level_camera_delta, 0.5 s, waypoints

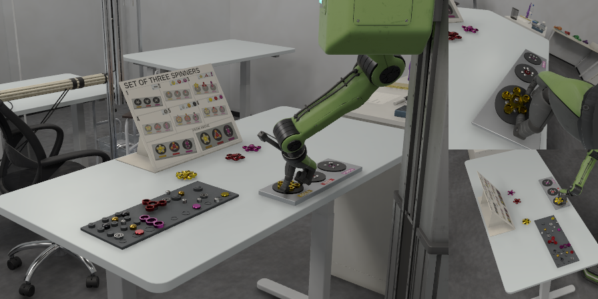R 190 650 1601, -16 98 11, 67 3 74, 30, tips 16 16 108, 16 78 108, 6 45 63, -10 43 55. Camera 668, 0 32 95, 100 0 0

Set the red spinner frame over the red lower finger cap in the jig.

R500494500501500500499t500500500i500500500m500499506r500497508
